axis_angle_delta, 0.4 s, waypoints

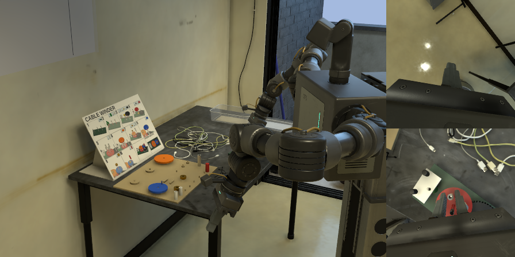R 167 -706 69, 43 2 -90, 6 -100 0, 21. L 507 291 202, 42 0 -91, 0 -100 0, 0. Base. Camera 699 1454 925, -11 -93 -34, -99 12 0

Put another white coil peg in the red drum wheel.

right position: 0.5 0.3 1.8; rotation: 0.96 0.17 -0.22 0.1
left position: 0.0 0.0 0.0
base: 0.0 0.0 0.0
